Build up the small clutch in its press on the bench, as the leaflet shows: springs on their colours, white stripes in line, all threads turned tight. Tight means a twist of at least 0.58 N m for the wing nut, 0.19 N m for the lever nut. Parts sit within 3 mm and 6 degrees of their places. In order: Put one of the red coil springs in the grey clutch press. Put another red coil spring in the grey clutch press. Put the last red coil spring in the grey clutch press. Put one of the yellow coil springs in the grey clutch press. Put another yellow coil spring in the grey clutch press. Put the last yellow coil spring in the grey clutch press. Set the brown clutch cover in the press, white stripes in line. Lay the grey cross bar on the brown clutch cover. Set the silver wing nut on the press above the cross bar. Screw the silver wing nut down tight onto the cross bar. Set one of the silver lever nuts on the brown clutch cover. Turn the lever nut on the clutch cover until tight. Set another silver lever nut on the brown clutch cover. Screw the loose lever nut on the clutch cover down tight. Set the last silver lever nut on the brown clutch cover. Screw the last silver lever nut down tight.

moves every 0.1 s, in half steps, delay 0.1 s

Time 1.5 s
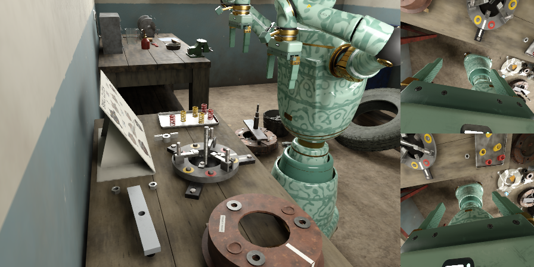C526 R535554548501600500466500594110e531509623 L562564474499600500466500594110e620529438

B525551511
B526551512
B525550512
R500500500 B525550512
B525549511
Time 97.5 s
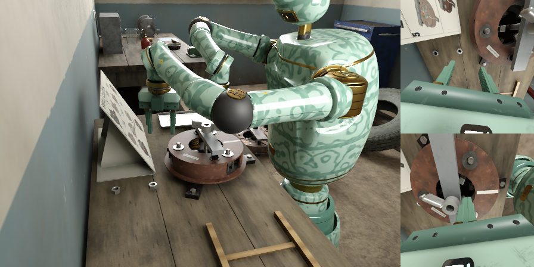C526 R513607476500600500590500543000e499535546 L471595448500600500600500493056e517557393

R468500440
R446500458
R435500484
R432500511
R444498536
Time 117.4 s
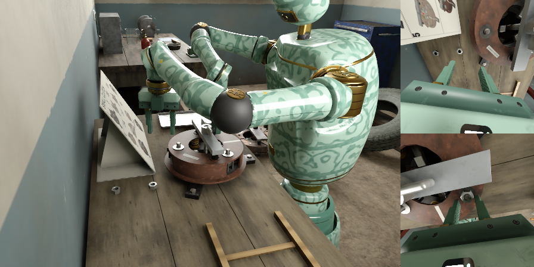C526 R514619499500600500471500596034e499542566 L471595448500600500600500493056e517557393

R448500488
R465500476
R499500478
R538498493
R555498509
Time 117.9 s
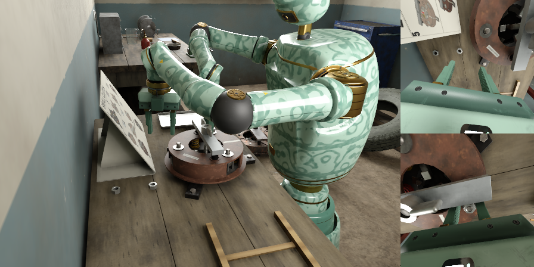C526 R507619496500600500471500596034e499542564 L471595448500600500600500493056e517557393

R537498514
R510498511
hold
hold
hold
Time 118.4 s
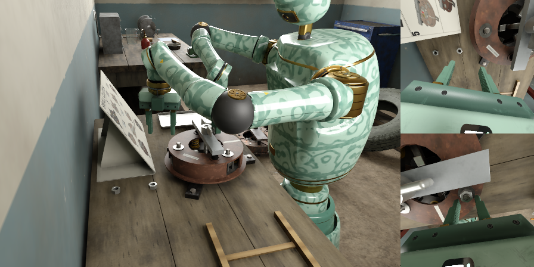C526 R514619499500600500471500596034e500542566 L472595448500600500600500493056e517557393

hold
R500498509
R497498516
R472498505
R451498487
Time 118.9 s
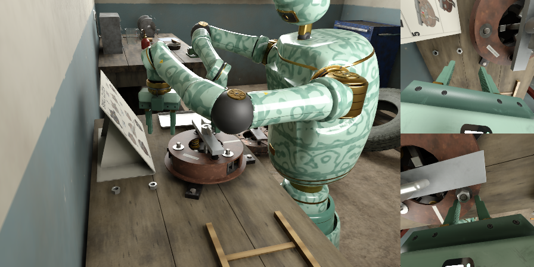C526 R514619501500600500471500596035e500542568 L471595448500600500600500493056e517557393

R461500478
R495500476
R534498489
R555498509
R540498524
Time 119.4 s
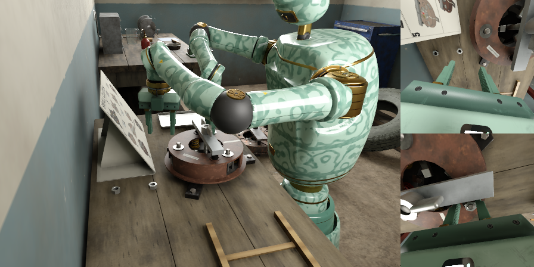C526 R510619497500600500472500596035e499542564 L471595448500600500600500493056e517557393

R509498524
R469498510
R448500490
R462500477
R493500477
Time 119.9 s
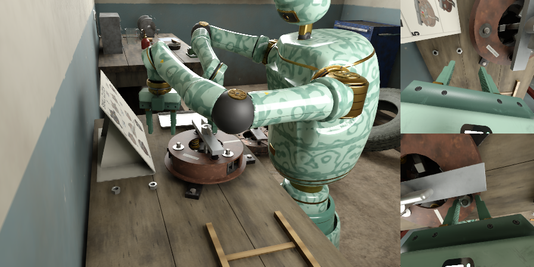C526 R509619499500600500471500596035e500542567 L472595447500600501600500493056e517557393

R533498491
R555498509
R540498522
R509498524
R469498510
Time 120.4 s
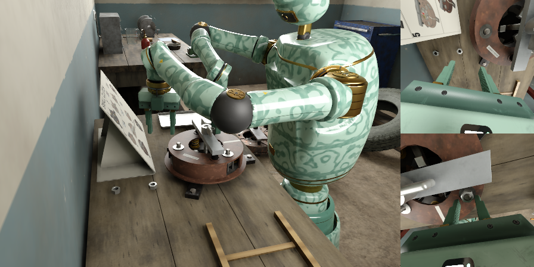C526 R514619499500600500471500596034e500542566 L471595448500600500600500493056e517557393

R448500490
R462500477
R495500478
R535498491
R555498509
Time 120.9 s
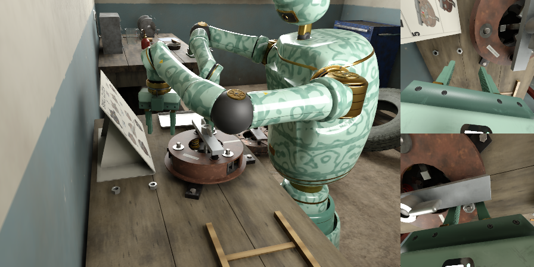C526 R507619497500600500471500596034e499542565 L471595448500600500600500493056e517557393

R540498522
R507498523
R468500512
R447500492
R462498477
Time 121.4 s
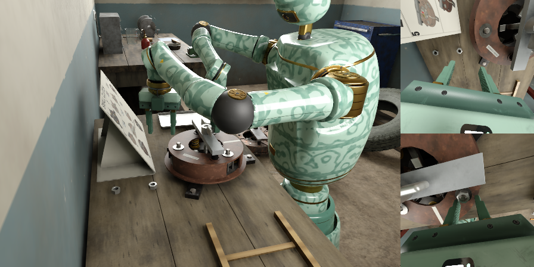C526 R512619500500600500471500596036e500541568 L472595448500600500600500493056e517557393

R494498475
R533498491
R554500511e499506506
R540498522e504508521
R509498524
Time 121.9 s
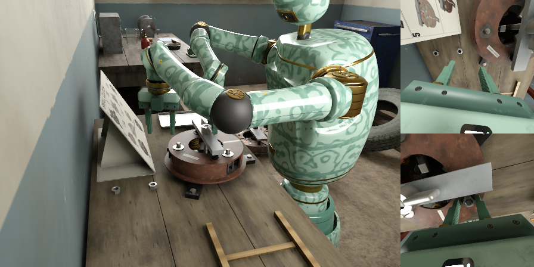C526 R512619498500600500471500596034e499542565 L471595448500600500600500493056e517556393

R469500510
R449500492
R461500485
R489500486
hold
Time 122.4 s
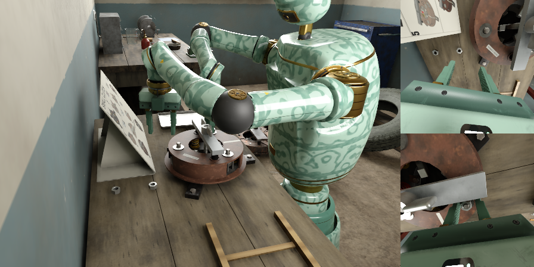C526 R507618498500600500471500596034e500542567 L472595447500600501600500493056e517557393

hold
hold
hold
R506500501500496500500
R512500503500492500500
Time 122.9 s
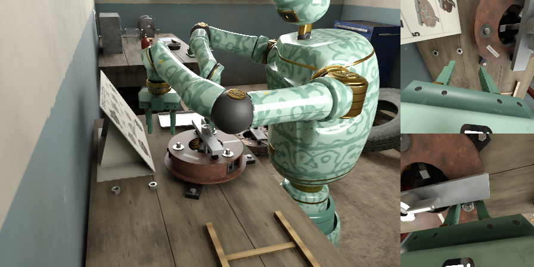C526 R508619498500600500471500596034e499542566 L471595448500600500600500493056e517557393

R514500504500490500500
R514498504500490500500
hold
hold
R502500501500500500466
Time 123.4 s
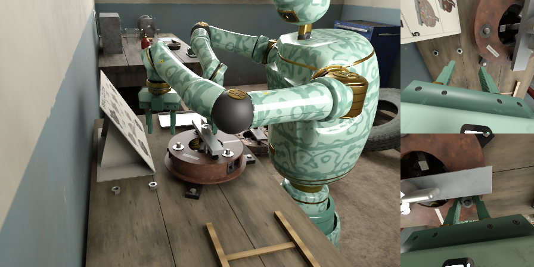C526 R510619498500600500464500593034e500542566 L472595448500600500600500493056e517557393

hold
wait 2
R502500501500502500500
R502500501500510500500
R502500501500520500500
hold
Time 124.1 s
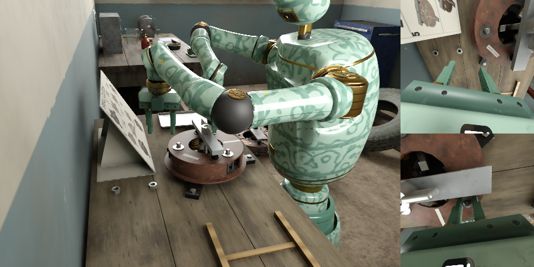C526 R510619498500600500466500594023e500542566 L471595448500600500600500493056e517557393

R501500498500508500500
hold
hold
R502500501500504500511
hold
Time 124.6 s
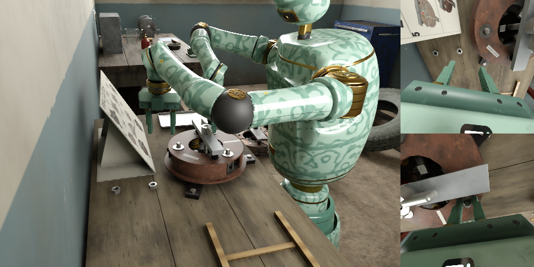C526 R510619498500600500472500596023e499542566 L471595448500600500600500493056e517557393

hold
hold
R501496498 L498500499500500500484
R500480500 L491512496498492499500
R502458505 L482526492498480499500
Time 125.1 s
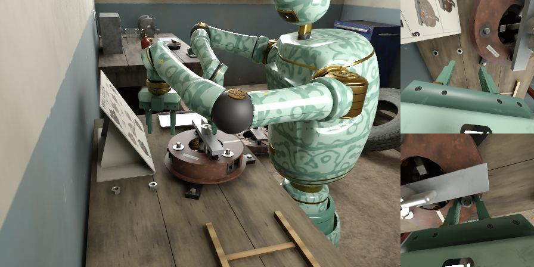C526 R510619498500600500474500596034e499542566 L471595448500600500600500493056e517557393

R504436520 L473550486499466502500
R506420536 L468570483499456502500
R510420557 L472584485499450502500
R514434567 L480588491499450502500
R514454561 L489588495499452502500
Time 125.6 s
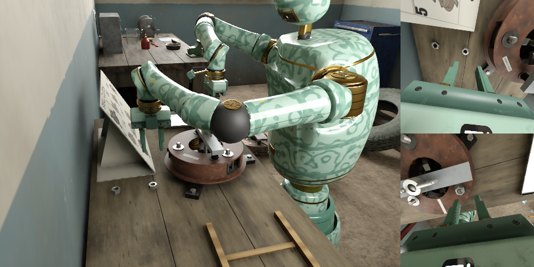C526 R511601506500600499474500596034e506533576 L464611444500600500597500526040e516564395

R513470545 L494584495500458500500
R507486523 L497560497500472500500
R503494508 L501538498499486502500
L502516501
hold
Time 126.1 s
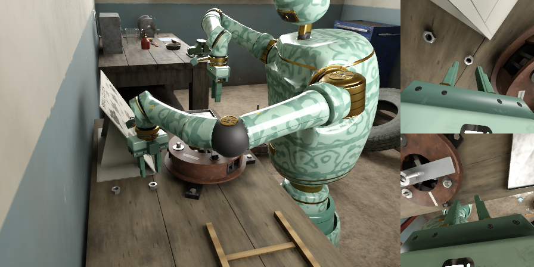C526 R514594515500600499474501596034e513530587 L462629443501600499584500554040e517573397

L500498500
hold
L503500499
L504508500502498501500
L506520501
L504536502
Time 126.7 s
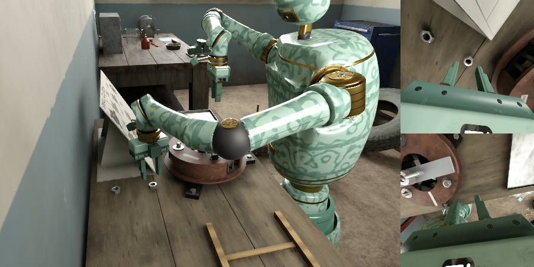C526 R514594515500600500474501596034e513530587 L462631443500600500583500555040e518574397

L504548502
L504540502
L503524499
L500508500
L502502501
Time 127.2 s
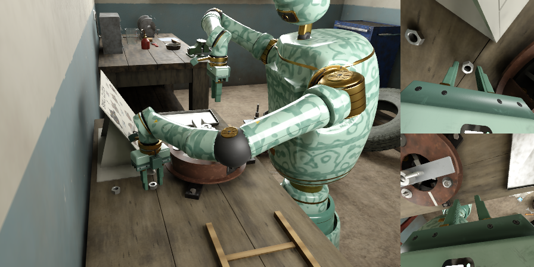C526 R514594515500600500474500596034e513530587 L463640443500600500583500555040e519580398

hold
hold
L500498500500498500460
hold
hold
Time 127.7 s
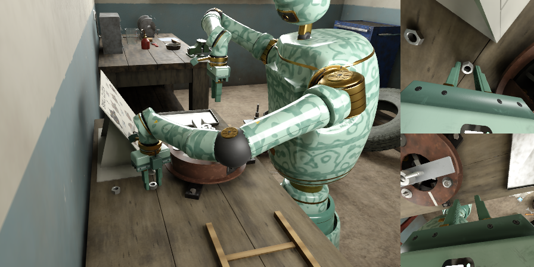C526 R514594515500600500474500596034e513530587 L463641444500600500583500556023e519580398

hold
L503496499
L502478501
L502454501500496500500
L504428502500484500500
L508412501500472500500
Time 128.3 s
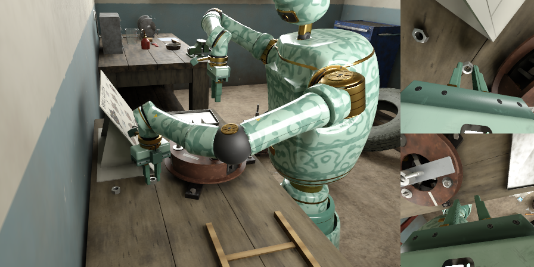C526 R514594515500600500474501596034e513530587 L463634444500600500581500558023e518578397

L516406503500466500500
L526406505501464498500
L538412508501462498500
L549420513500462500500
L559426515500462500500
